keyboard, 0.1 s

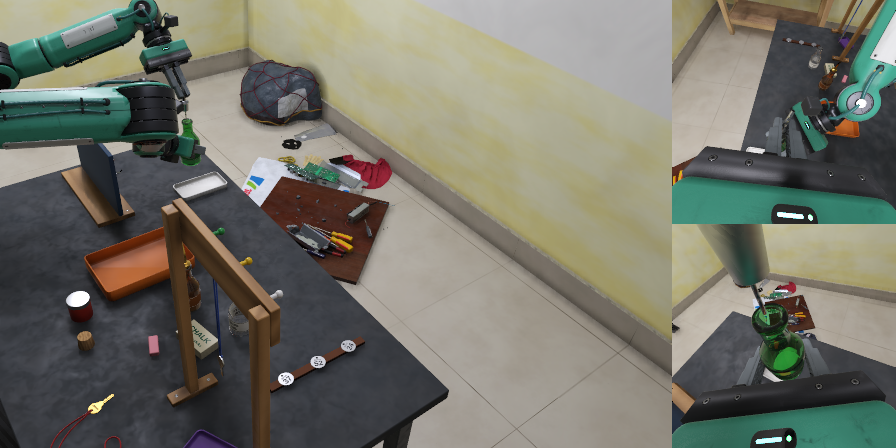R -322 907 1432, 29 57 77, 94 -1 -34, 52. L -328 746 1423, 47 70 -54, -79 5 -62, 7. Base. Camera 1081, 4 62 78, 100 -6 0

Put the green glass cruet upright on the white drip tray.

R> x10 L> f7 w1 x7
